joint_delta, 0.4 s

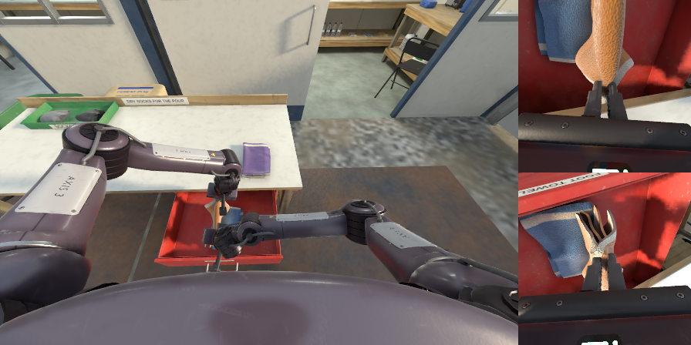R joints 43 11 -97 97 -27 -55 136, 320 170 828, 34 42 -84, -1 90 44, 8. L joints 82 20 -121 87 -70 -22 160, 471 173 828, 16 31 -94, -1 95 31, 8. Torso joints 807. Base. Head 0 54. Camera 129 2 1508, 58 0 -81, 0 -100 0

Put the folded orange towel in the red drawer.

R517543474530523515501497 L487449502464490502518499 B500500500
